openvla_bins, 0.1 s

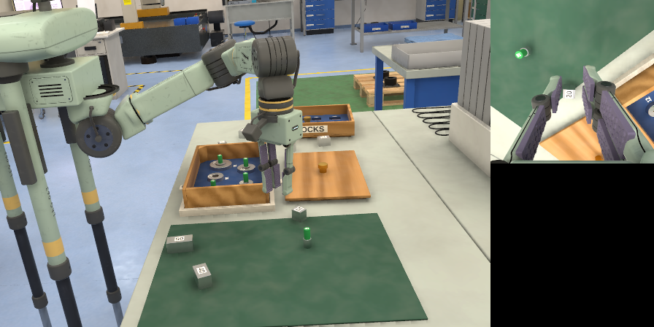R 66 38 949, 6 92 38, -75 -21 63, 26. Base. Camera 1357, -8 -92 -38

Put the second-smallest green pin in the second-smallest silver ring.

137 135 116 128 128 128 55 128 128 128
